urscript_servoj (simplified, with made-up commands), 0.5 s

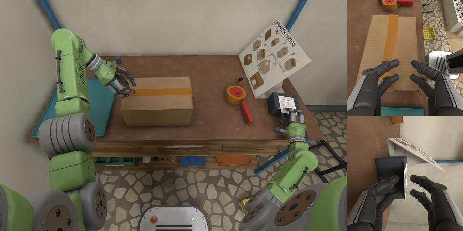R joints 53 4 17 62 105 -46 -85, 571 -578 76, 97 -23 -6, 6 -1 100, 22, tips 18 -19 147, 18 19 147, -18 19 147, -18 -19 147. L joints 15 19 78 11 97 -147 60, 588 187 230, 2 -57 -82, -100 -3 0, 25, tips 18 21 147, 18 -20 146, -18 -20 147, -18 20 147. Torso joints 650. Base. Head 0 55. Camera 105 -1 726, 57 0 -82, 0 -100 0
right: servoj([0.9197, 0.0745, 0.2944, 1.0828, 1.8287, -0.7980, -1.4841])
right: rq_move(211)
right: set_thumb([0.018, -0.019, 0.147])
right: set_index([0.018, 0.019, 0.147])
right: set_middle([-0.018, 0.019, 0.147])
right: set_ring([-0.018, -0.019, 0.147])
left: servoj([0.2610, 0.3364, 1.3650, 0.1913, 1.6890, -2.5687, 1.0407])
left: rq_move(205)
left: set_thumb([0.018, 0.021, 0.147])
left: set_index([0.018, -0.020, 0.146])
left: set_middle([-0.018, -0.020, 0.147])
left: set_ring([-0.018, 0.020, 0.147])
set_torso([0.650])
set_base([0.000, 0.000, 0.0000])
set_head([-0.0011, 0.9604])

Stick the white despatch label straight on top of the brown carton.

right: servoj([0.9157, 0.0789, 0.2949, 1.0781, 1.8219, -0.7917, -1.4807])
right: rq_move(232)
right: set_thumb([0.018, -0.013, 0.147])
right: set_index([0.018, 0.013, 0.147])
right: set_middle([-0.018, 0.013, 0.147])
right: set_ring([-0.018, -0.013, 0.147])
left: set_middle([-0.018, -0.020, 0.146])
set_base([0.000, 0.000, -0.0002])
